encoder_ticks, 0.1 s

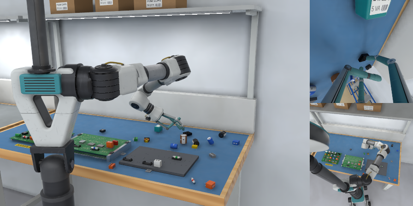R joints 97 44 -121 88 -129 92 -66, 595 -466 37, 19 -76 -63, 38 -53 76, 56, tips 0 53 154, 21 13 199, -21 12 199. Torso joints 378. Base. Camera -1000 -470 599, 97 8 -25, 8 -100 -2
3146,2551,676,3045,582,3096,1292,56,0,53,154,21,13,199,-21,12,199,378,0,0,2048

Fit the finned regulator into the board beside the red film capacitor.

3146,2551,676,3045,582,3096,1291,65,0,53,154,27,15,199,-27,16,199,378,0,0,2048
